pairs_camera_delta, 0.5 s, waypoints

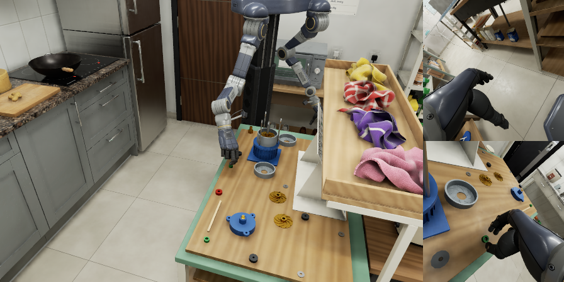R 86 82 1377, -2 85 53, 30 51 -80, 24, tips 15 27 124, 24 66 126, 6 66 125, -10 40 66, -21 39 60. L 703 -95 2031, -2 85 53, -70 -39 60, 96, tips 15 12 123, 21 -106 124, 4 -106 125, -13 -107 122, -28 -104 102. Base. Camera 1655, 2 -85 -53

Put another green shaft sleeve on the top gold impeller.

R: position x=+1 y=+23 z=+13 rotation rx=+0.0 ry=+0.4 rz=+0.3 grip=+1 thumb thumb_x=+0 thumb_y=+0 thumb_z=+0 index index_x=+0 index_y=+0 index_z=+1 middle middle_x=-1 middle_y=+0 middle_z=+0 ring ring_x=+0 ring_y=+0 ring_z=+0 little little_x=+0 little_y=+0 little_z=+0 | L: position x=+0 y=+0 z=+0 rotation rx=-0.1 ry=+0.0 rz=+0.0 | base forward=+0 left=+0 turn_left=+0.0
